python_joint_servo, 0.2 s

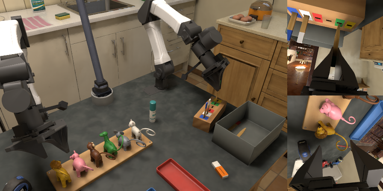R joints -10 -24 127 45 83 37, 324 -299 125, 53 3 -85, 59 71 39, 75. L joints -5 -28 135 25 100 10, 356 348 127, 71 24 -66, -33 94 -1, 11. Camera 852 -360 637, -68 47 -56, 57 82 0
right.servo_j([-0.169, -0.420, 2.221, 0.793, 1.456, 0.644])
right.gripper.move(0.075)
left.servo_j([-0.084, -0.483, 2.356, 0.439, 1.752, 0.173])
left.gripper.move(0.011)

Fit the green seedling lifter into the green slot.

left.servo_j([-0.085, -0.482, 2.367, 0.427, 1.752, 0.173])
left.gripper.move(0.001)
